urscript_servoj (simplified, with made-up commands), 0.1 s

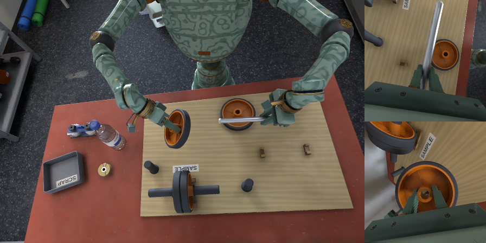R joints 90 25 -84 69 -92 72 -133, 591 -42 173, 15 61 -78, -42 -67 -61, 34. L joints 78 52 -64 84 133 -108 -15, 516 274 159, 4 -41 -91, -99 -16 3, 17. Torso joints 456. Base. Camera 876 172 937, -37 -22 -90, -17 97 -17
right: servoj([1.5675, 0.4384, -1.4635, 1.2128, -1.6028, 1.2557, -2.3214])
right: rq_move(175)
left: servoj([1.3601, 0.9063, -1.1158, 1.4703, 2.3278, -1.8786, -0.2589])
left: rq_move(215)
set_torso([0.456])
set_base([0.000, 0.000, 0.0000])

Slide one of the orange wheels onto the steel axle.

right: servoj([1.4887, 0.4629, -1.3378, 1.1551, -1.4584, 1.2422, -2.3979])
right: rq_move(198)
left: servoj([1.3997, 0.8878, -1.1302, 1.5487, 2.3655, -1.8842, -0.1599])
left: rq_move(255)
set_base([0.000, 0.000, -0.0001])
